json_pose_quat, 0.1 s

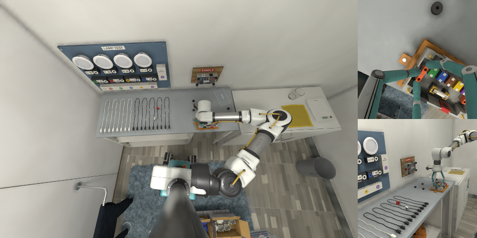R 463 -123 38, 2 -3 -100, 18 -98 3, 21, tips 0 1 198, 23 12 199, -22 11 199. Base. Camera 106 5 1045, 34 4 -94, 10 -99 0
{"arm": {"position": [0.463, -0.123, 0.038], "rotation": [0.016, 0.996, 0.089, 0.011], "gripper": 0.021, "thumb": [0.000, 0.001, 0.198], "index": [0.023, 0.012, 0.199], "middle": [-0.022, 0.011, 0.199]}, "base": [0.000, 0.000, 0.000]}

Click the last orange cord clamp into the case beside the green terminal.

{"arm": {"position": [0.463, -0.123, 0.032], "rotation": [0.015, 0.996, 0.088, 0.012], "gripper": 0.006, "thumb": [0.000, 0.003, 0.197], "index": [0.013, 0.009, 0.196], "middle": [-0.012, 0.009, 0.197]}}
